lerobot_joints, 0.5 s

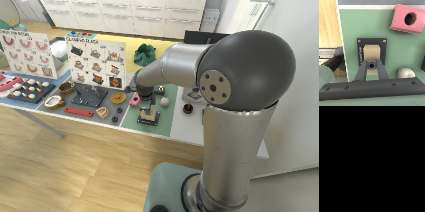R joints -39 17 6 115 -2 48 131, 352 309 71, 0 0 -100, 99 10 0, 24. Torso joints 452. Camera 5 167 605, 59 13 -80, 22 -98 0
{"j1.pos": -39.2, "j2.pos": 16.7, "j3.pos": 6.4, "j4.pos": 115.1, "j5.pos": -2.4, "j6.pos": 48.1, "j7.pos": 131.0, "grip.pos": 22, "t1.pos": 451.7}

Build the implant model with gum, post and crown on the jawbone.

{"j1.pos": -42.4, "j2.pos": 16.7, "j3.pos": 2.8, "j4.pos": 115.2, "j5.pos": -1.0, "j6.pos": 47.9, "j7.pos": 163.9, "grip.pos": 19, "t1.pos": 452.1}
